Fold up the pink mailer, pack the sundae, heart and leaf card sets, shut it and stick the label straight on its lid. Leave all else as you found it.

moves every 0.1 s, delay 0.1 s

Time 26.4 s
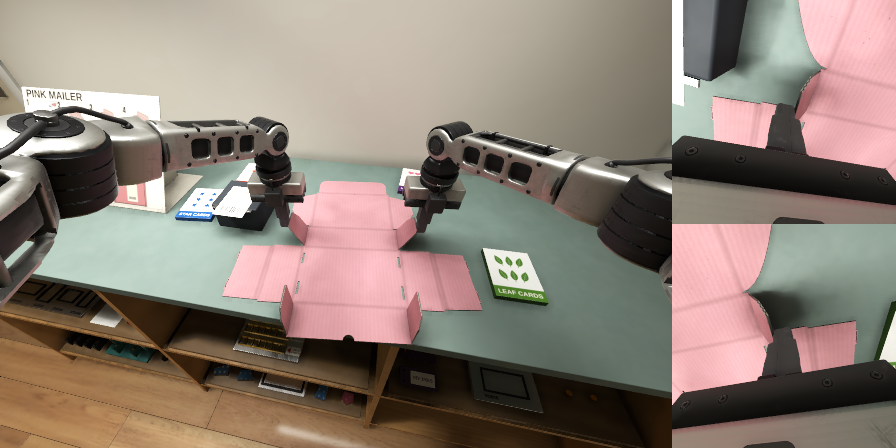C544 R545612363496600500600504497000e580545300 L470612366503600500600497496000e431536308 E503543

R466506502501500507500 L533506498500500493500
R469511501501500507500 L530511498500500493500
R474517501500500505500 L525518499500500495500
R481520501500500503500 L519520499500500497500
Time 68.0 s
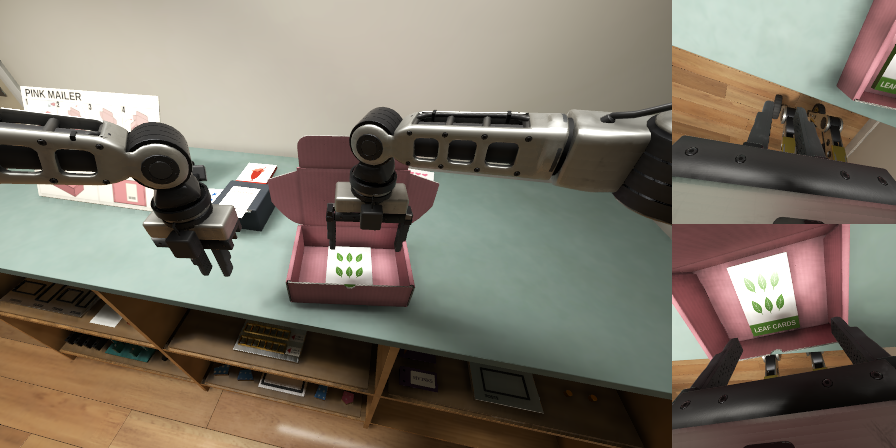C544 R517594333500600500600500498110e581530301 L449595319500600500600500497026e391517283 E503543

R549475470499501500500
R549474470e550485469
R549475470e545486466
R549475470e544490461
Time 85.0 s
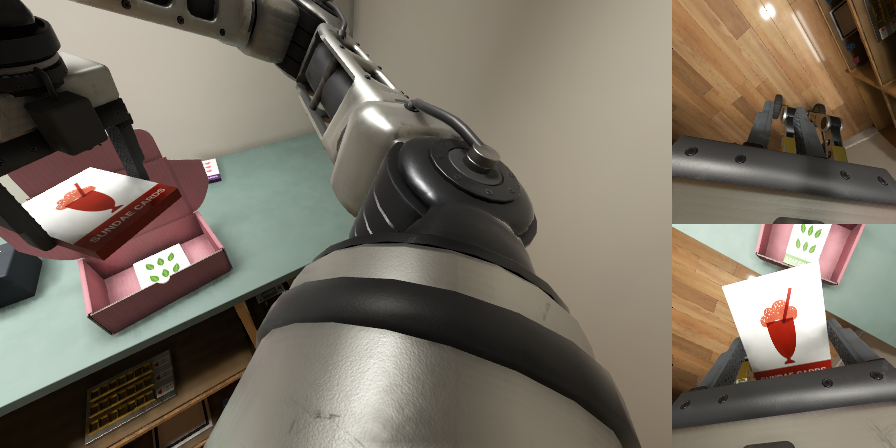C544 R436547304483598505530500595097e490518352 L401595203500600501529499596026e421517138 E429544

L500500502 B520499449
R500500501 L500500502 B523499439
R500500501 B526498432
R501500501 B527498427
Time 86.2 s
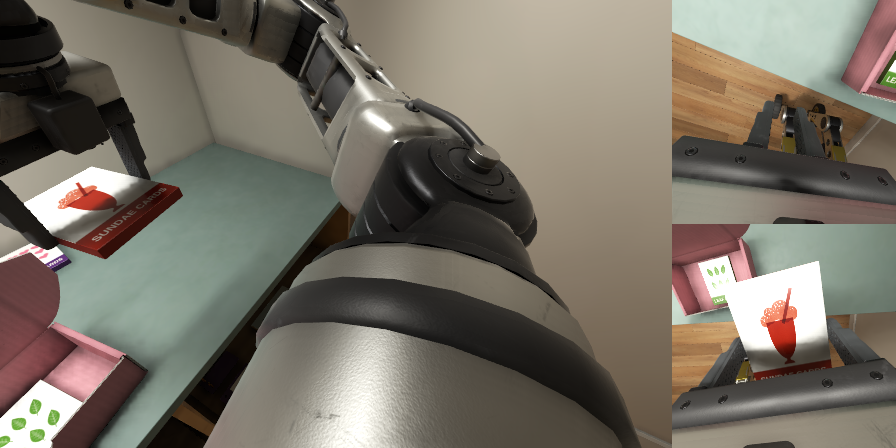C544 R437547304484598505530500595097e490518352 L401595203500600500530500596026e421517138 E429544

hold
R500499498 L501499498
hold
hold
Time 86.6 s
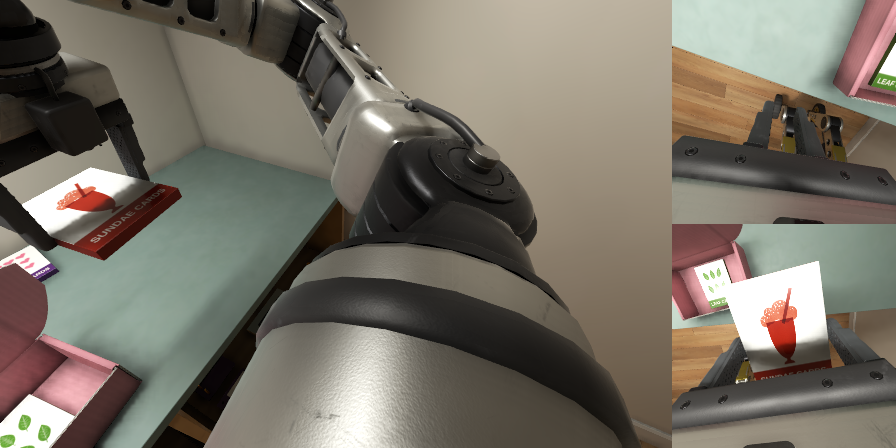C544 R436547304483598505530500595097e490518352 L401595203500600500529500596026e421517137 E429544

hold
E504500
E520500
E548500
E581500
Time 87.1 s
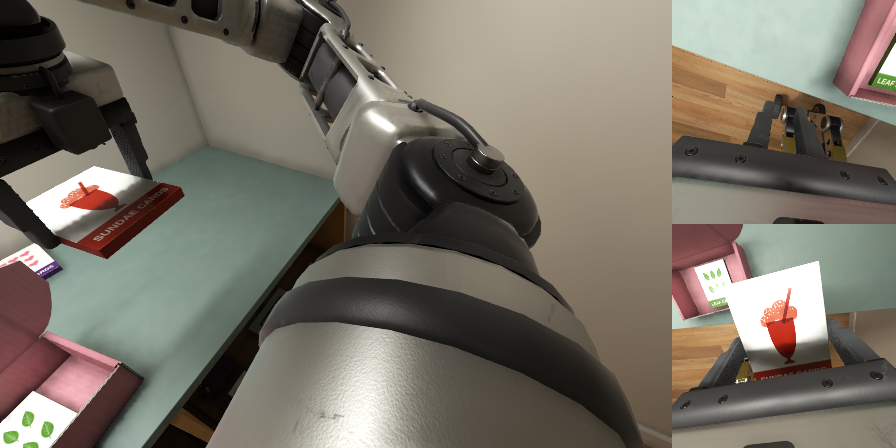C544 R438547305484598506532500595097e492518352 L401595205500600500532500595026e419517139 E430544

E612500
E635500
E648500
E650500
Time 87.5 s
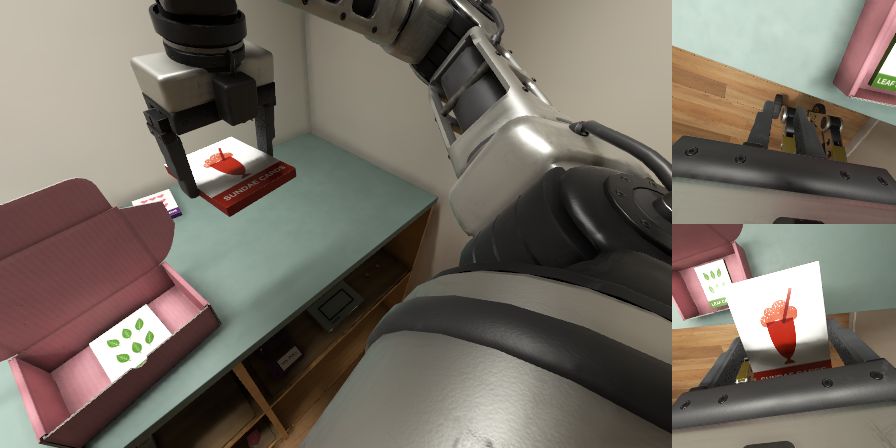C544 R481547326488598513573500568097e552518342 L401595256500600500573500568026e386517189 E459544

E641500
E621500
E592500
E556500
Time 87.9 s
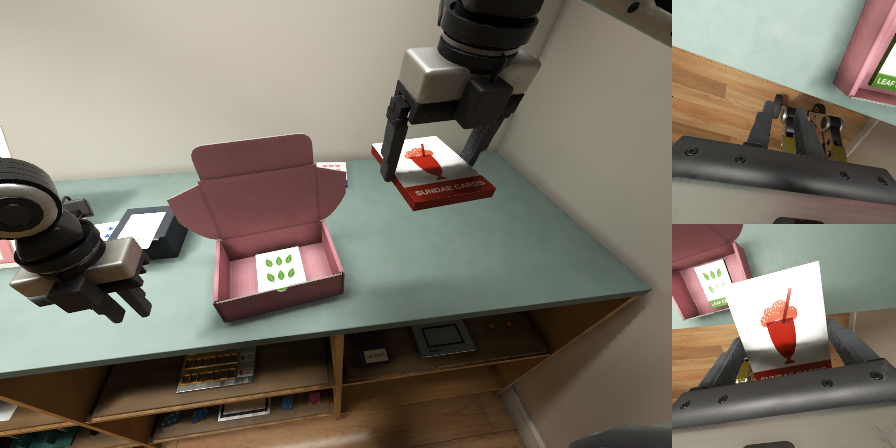C544 R538547321497598517599500516097e605518295 L433595307500600500599500516026e383517260 E492544

hold
hold
hold
hold
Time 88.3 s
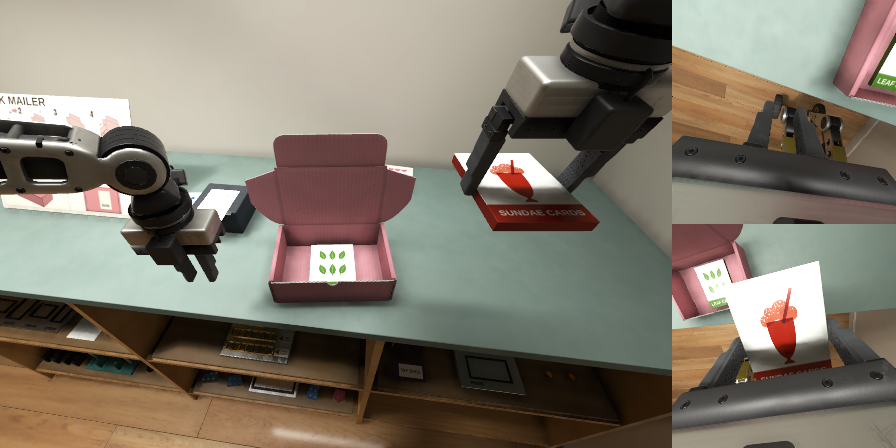C544 R550547315500598517600500502097e613518280 L444595316500600500600500503026e388517276 E500544

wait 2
R495504502
R489510505
R479520511
R471528515
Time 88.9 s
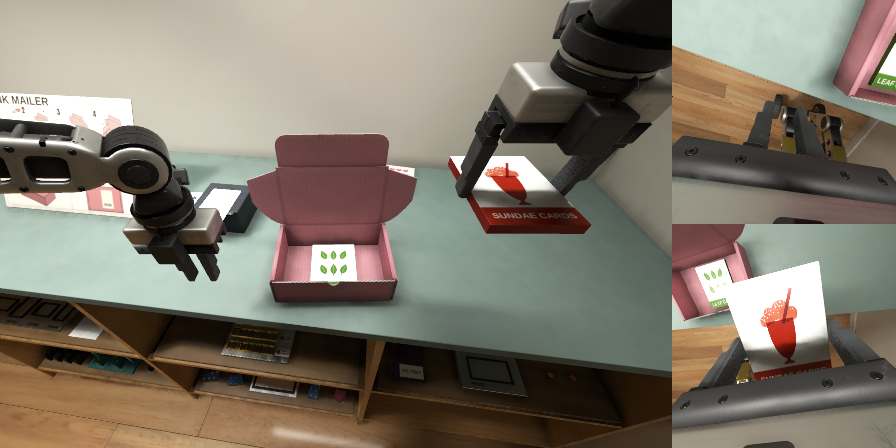C544 R547550316500598517600500502097e610519283 L444595316500600500600500502026e388517277 E500544

R465534518500499500500
R462536519
R461538520
R461538520
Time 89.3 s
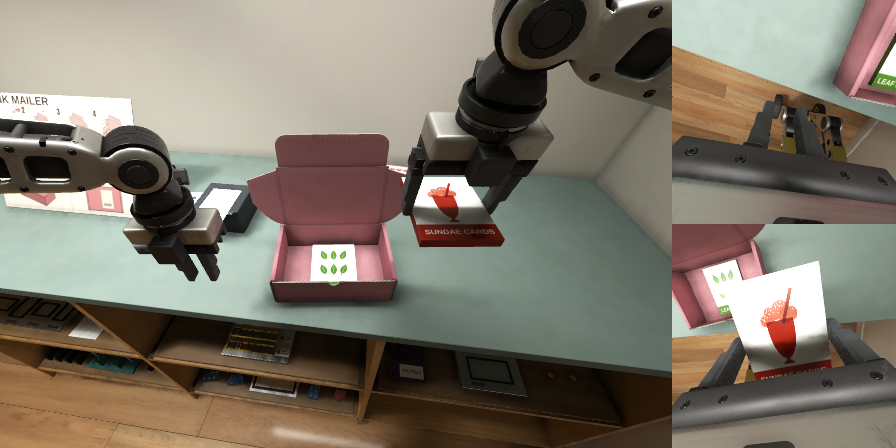C544 R534563322500599517600499502097e602523292 L444595316500600500600500502026e388517277 E500544

R461538520e466515522
R461537520501499501500e466514519
R461537520e463516518
R461537520e461517515
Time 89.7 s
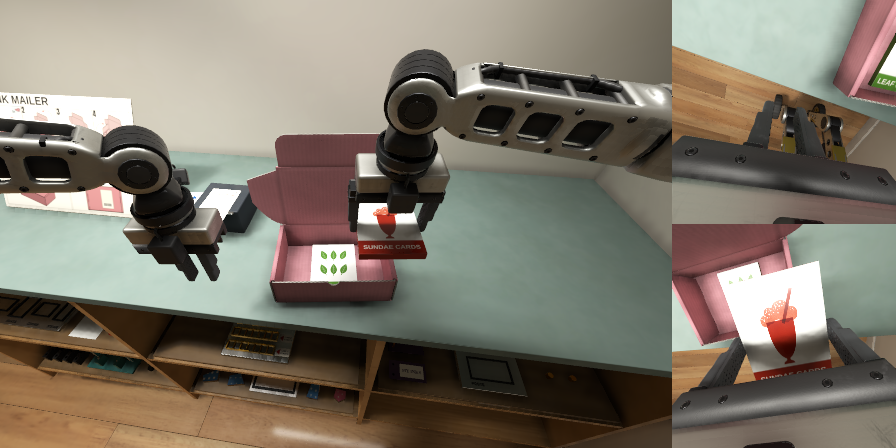C544 R517580331500599517600500503097e587529301 L444595316500600500600500502026e388517277 E500544

R463535519
R467531517
R476523513
R485514508
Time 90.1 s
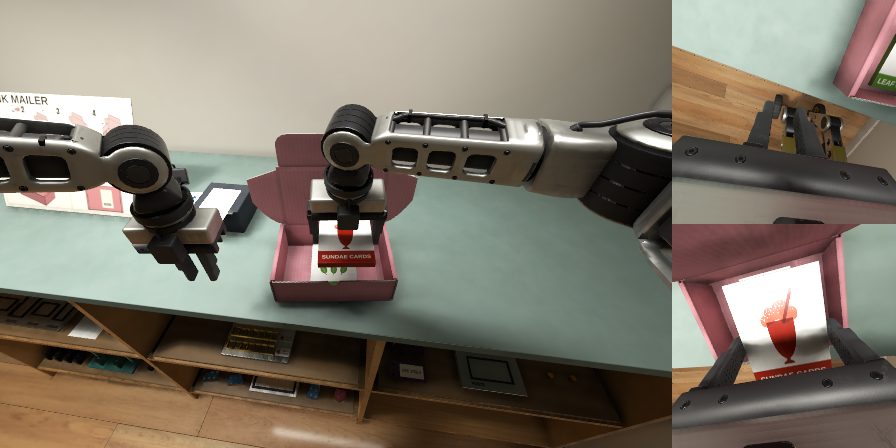C544 R501594338500599517600500503097e570537306 L444595316500600500600500502026e388517276 E500544

R494506504501499500500
R498501501500499500500
hold
hold
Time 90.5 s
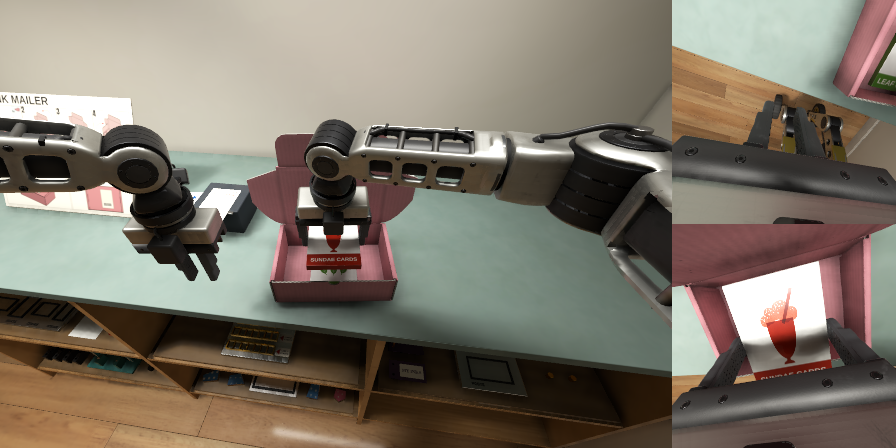C544 R497598340499598518600500504097e566539307 L444595316500600500600500502026e388517277 E500544

R500505503
R500512506
R500521506
R500528505
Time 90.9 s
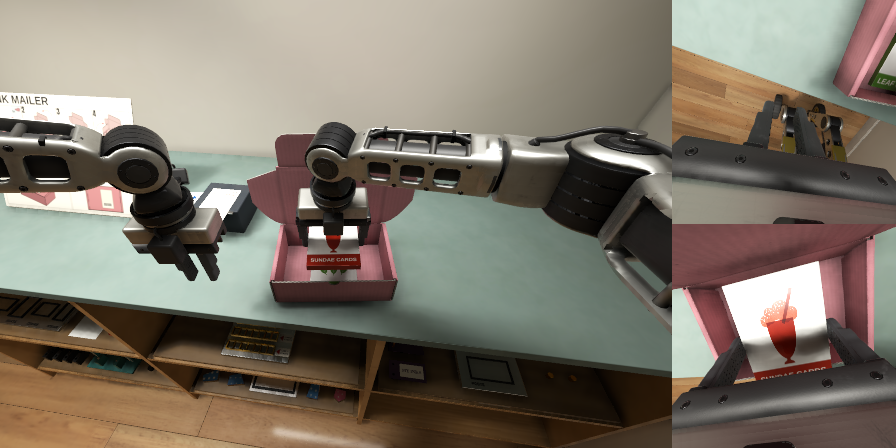C544 R497602342499599517600500504097e565542307 L444595316500600500600500502026e388517276 E500544

R500532503
R500531501
R500524500e497510498
R500518500e497506499
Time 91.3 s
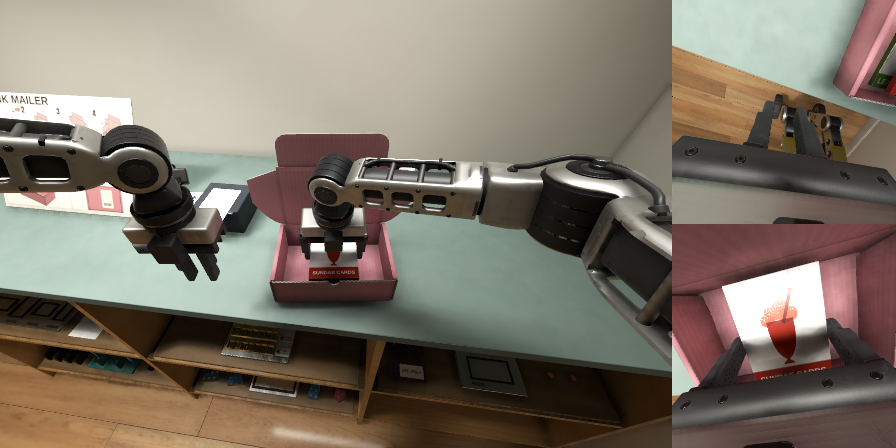C544 R497614343499599517600500504097e563547306 L444595316500600500600500502026e388517276 E500544

R500512500
R500508499
R500503500
R500501500500500500513
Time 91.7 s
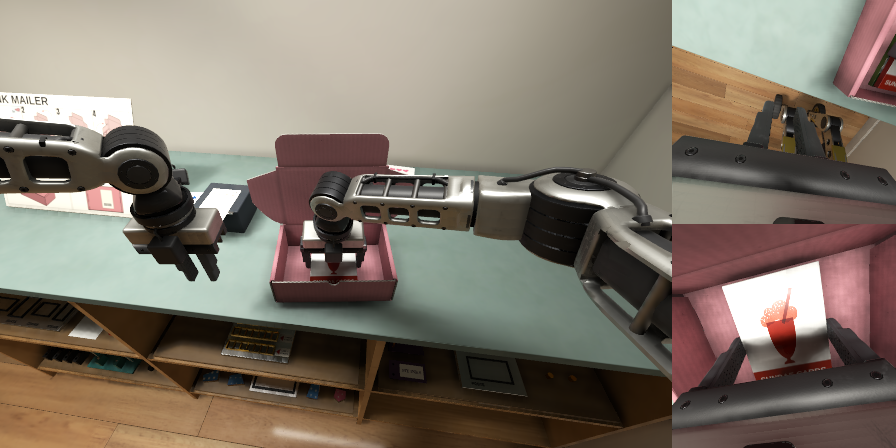C544 R497620343499599517600500504097e562550305 L444595316500600500600500502026e388517277 E500544

R500500500
hold
hold
R500499500
R500493500
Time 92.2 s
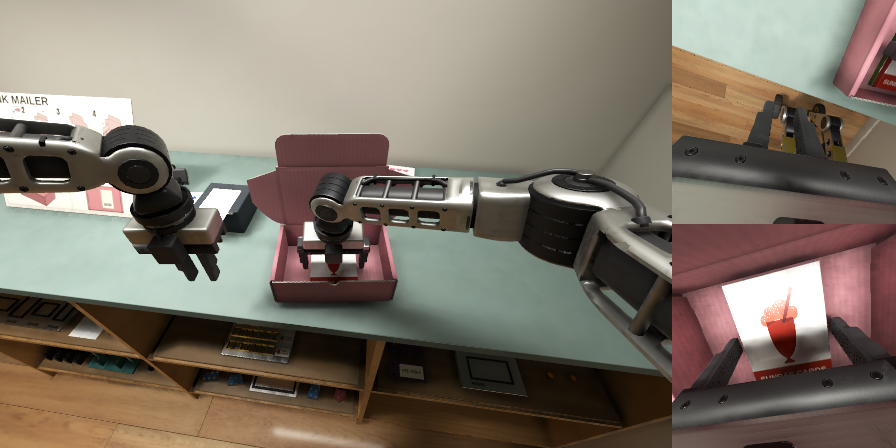C544 R497620343499599517600500504110e562550305 L444595316500600500600500502026e388517277 E500544

R500485500
R501476500
R500468499
R500462497
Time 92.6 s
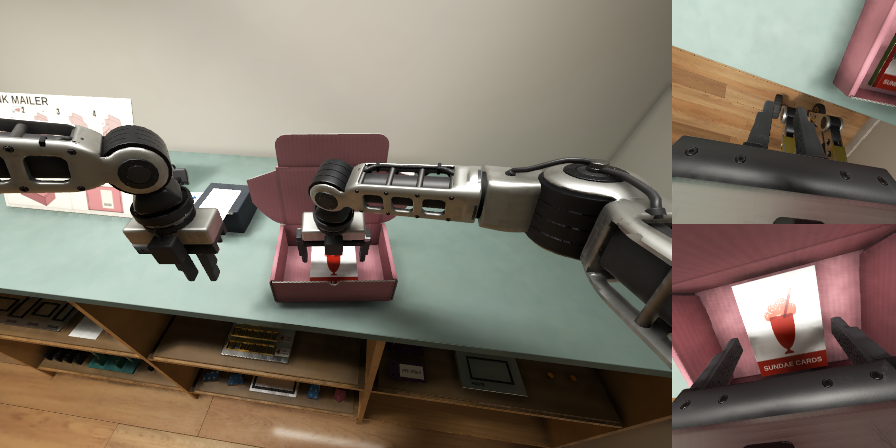C544 R497612343499598517600500504110e563547306 L444595316500600500600500502026e388517277 E500544

R503460492e509478502
R516468486499500500500e521480499
R532476481497501500500
R544479476495501500500
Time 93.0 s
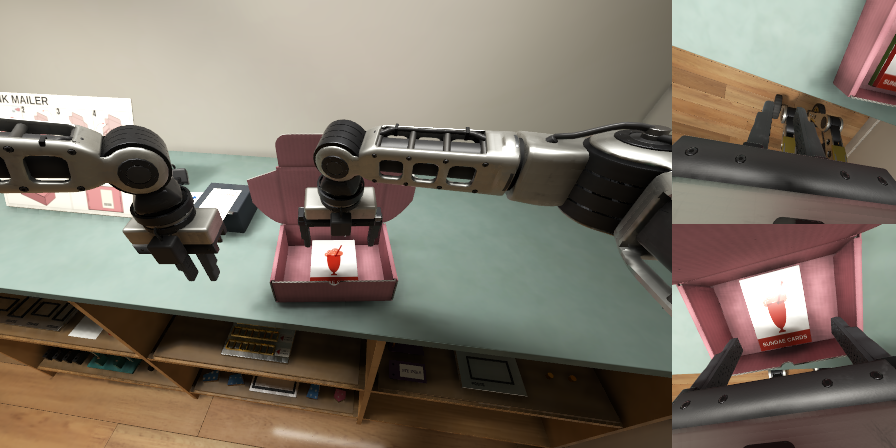C544 R504596337499599516600500504110e573538306 L444595316501600500600499502026e388517277 E501544

R550477473495500500500
R552476472495500500500
R553475471494501499500
R553475471494501499500e547487471
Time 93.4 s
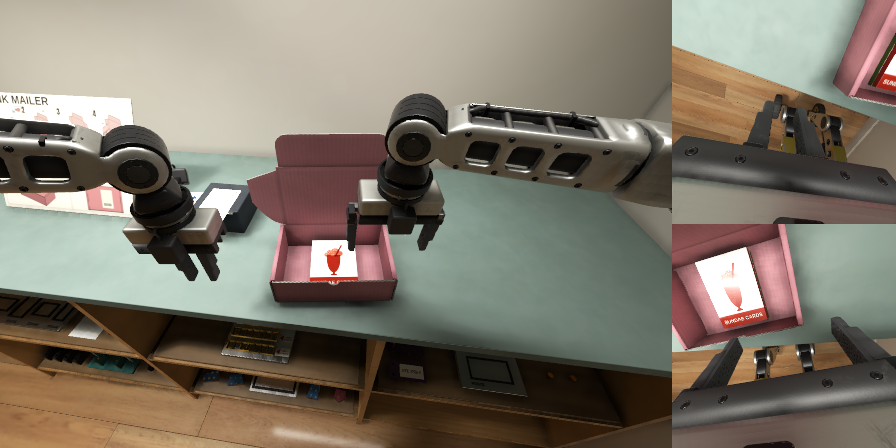C544 R526586326499600509600500503110e595533297 L444595316501600500600499502026e388517277 E500544

R552476471495501500500e544487466 Le500498500
R550477473495501500500e541489463
R546478475495500500500
R534483481496500499500
